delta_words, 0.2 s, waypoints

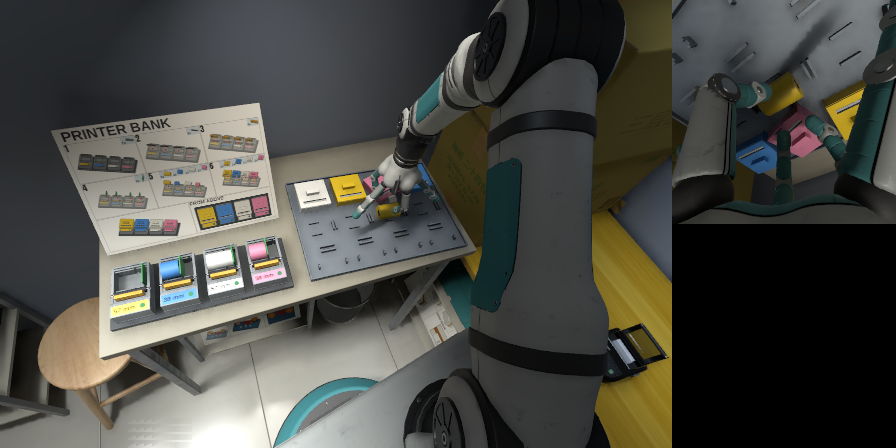R 218 735 573, 0 100 0, -30 0 95, 52, tips 0 -34 146, 113 -37 129, 20 28 147, -20 27 146, -113 -37 129. Base. Camera 815, 8 83 55, 100 -10 0

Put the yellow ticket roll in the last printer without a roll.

R right 6 down 9 away 2 cw 1 close 1t500500500i500500500m500499500r500500500l500500500 B500500500
